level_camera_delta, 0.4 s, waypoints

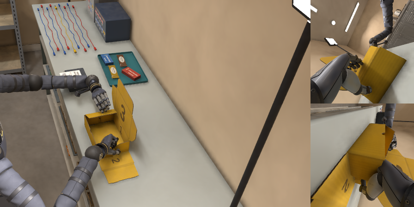R -46 1232 1126, 74 59 31, -39 0 92, 0, tips 12 35 107, 20 49 107, 7 45 58, -10 43 56, -22 42 50. L -138 1181 1330, 55 53 -64, 8 73 68, 70, tips 15 -4 125, 21 -89 125, 4 -89 125, -13 -90 122, -27 -88 109. Base. Camera 1260, 7 64 77, 99 -10 0

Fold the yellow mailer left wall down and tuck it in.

R504517500499500501500t508519489i504487489m499500504r500500500l501500500 L505505497500500500501t500500500i500500500m500500500r500500500l499497499 B500500500
